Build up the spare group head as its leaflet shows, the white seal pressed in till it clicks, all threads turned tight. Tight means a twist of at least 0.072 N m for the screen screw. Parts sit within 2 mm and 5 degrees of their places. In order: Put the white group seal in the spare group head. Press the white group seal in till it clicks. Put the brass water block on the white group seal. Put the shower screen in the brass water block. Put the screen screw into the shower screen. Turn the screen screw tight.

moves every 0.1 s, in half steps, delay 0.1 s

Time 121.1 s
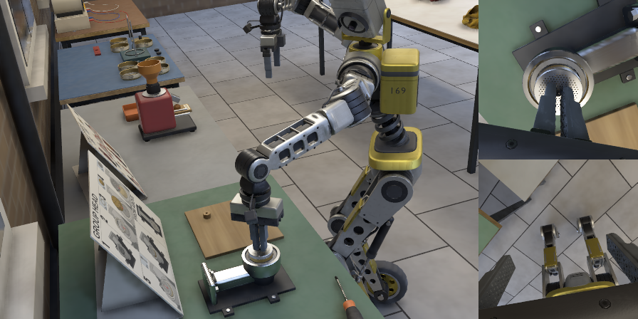C528 R518649691500600500529500596110e548606755 L496694508500600500416500554007e556628548

L500500500500524500500
hold
hold
L500500500500500500510
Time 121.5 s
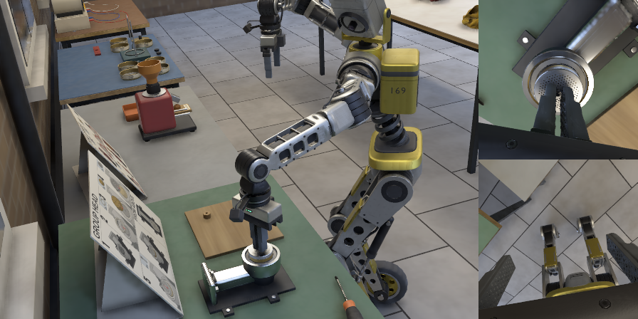C528 R518649691500600500529500596110e548606755 L496694508500600500428500569007e556628548

L500500500500500500509
hold
hold
L500500500500492500500
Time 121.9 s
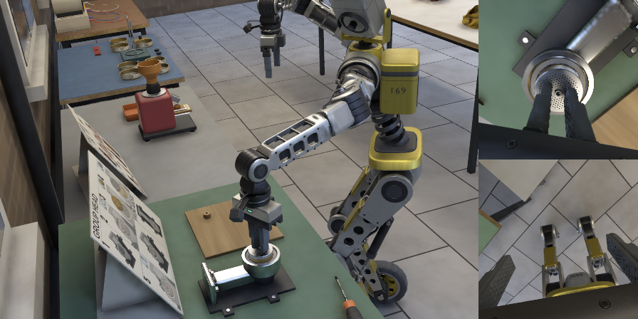C528 R518649691500600500529500596110e548606755 L496694508500600500428500569016e556628548

L501500502500456500500
L500500500500416500500
L500500500500396500500
L500500500500394500500
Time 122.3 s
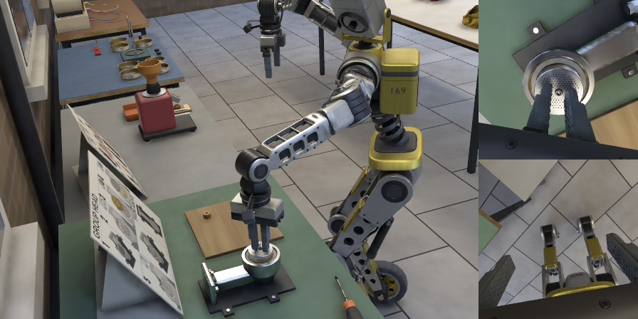C528 R518649691500600500529500596110e548606755 L496694508500600500403500524016e555627548

L500500500500394500500
L500500500500392500500
L500498500500392500500
L500498500500392500500
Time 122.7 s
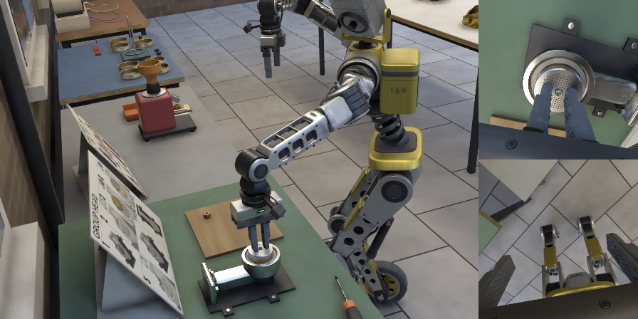C528 R518649691500600500529500596110e548606755 L497694508500600500414500448016e554625549

L500500500500392500500
L500502500500394500500
L500500500500394500500
L500500500500392500500
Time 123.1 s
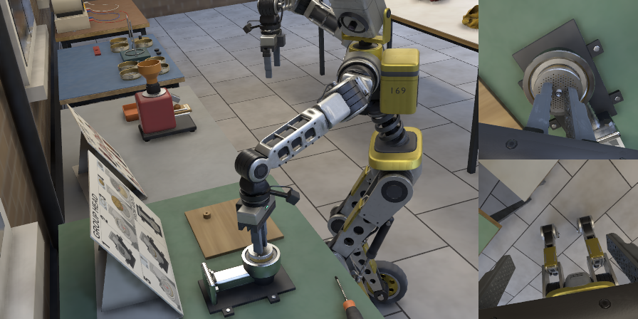C528 R518649691500600500529500596110e548606755 L497694508500600500477500403016e553623550

L500500500500392500500
L500500500500394500500
L500498500500394500500
L500500500500392500500
